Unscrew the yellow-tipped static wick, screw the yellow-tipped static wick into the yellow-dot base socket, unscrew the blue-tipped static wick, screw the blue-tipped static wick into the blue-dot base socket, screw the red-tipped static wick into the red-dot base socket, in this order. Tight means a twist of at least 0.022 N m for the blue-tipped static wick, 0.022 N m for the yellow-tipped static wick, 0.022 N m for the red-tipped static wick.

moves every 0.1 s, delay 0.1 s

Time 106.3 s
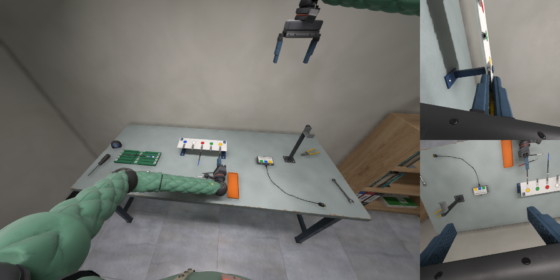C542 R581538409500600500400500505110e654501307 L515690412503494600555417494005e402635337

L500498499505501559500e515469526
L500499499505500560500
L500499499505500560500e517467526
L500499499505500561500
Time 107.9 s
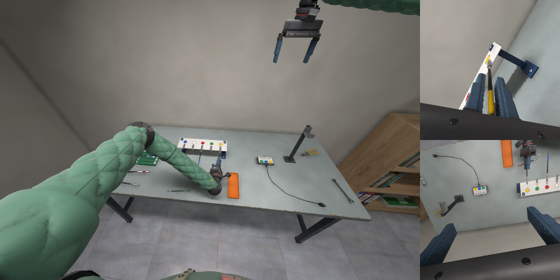C542 R581538409500600500400500505110e655501307 L516690412519498598526597497016e424595362

hold
R499498499 L500498499500500497500
L499498499498500478500
R498498498 L498498499496500456500e480533485
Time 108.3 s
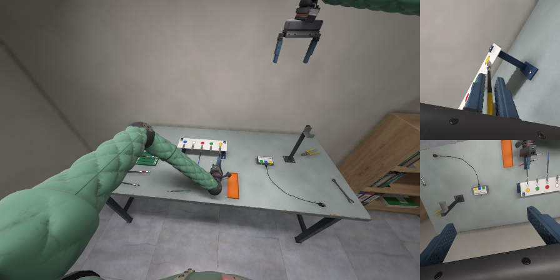C542 R581538409500600500400500505110e654501307 L517690412519497598536593496016e421597361

L496499499494500443500
L497497499494500440500e478542478
L497498498494500440500
L499498498494500440500e485540477
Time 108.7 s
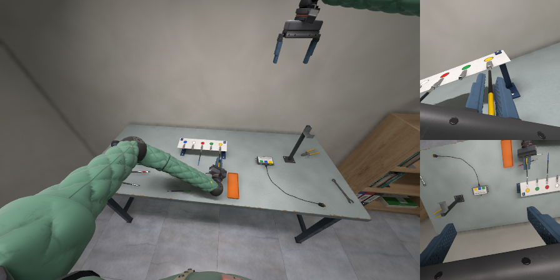C542 R581538409500600500400500505110e655501307 L516690412514492599593535490016e411614353

L498499498495500441500
L498499499495500439500e491536476
L497500499495500440500
L498499499494500441500e494531476
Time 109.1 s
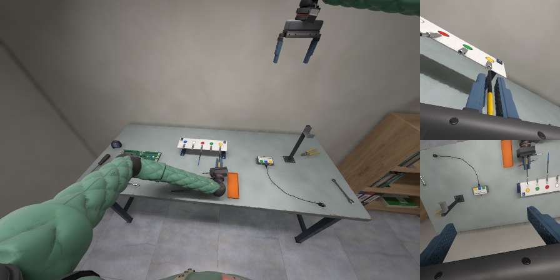C542 R581538409500600500400500505110e655501307 L516690412506493600587452491016e405628343

L498501498494501441500
L498499499495500441500e496528477
L498501499494500439500
L499499499494500439500e497526477
